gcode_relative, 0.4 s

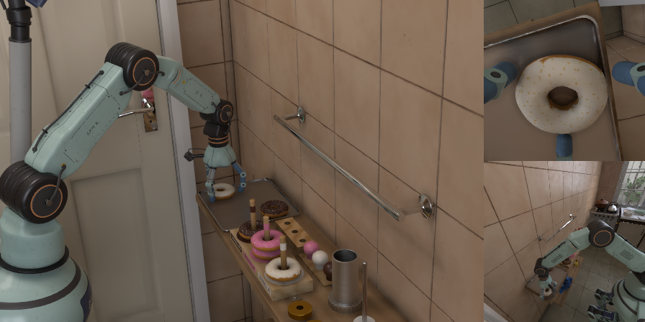R 433 344 23, -2 3 -100, 60 80 1, 95, tips 0 -55 147, 48 28 146, -48 28 147. Base. Camera 233 -1442 903, 14 90 -40, 98 -18 -7

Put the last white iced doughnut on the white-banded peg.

G91 G1 X0.2 Y-0.1 Z-0.4 A0.0 B0.0 C0.0 S82.9
M100 (thumb) 0.0 7.7 0.0
M100 (index) -6.2 -4.1 0.0
M100 (middle) 5.6 -2.9 0.0
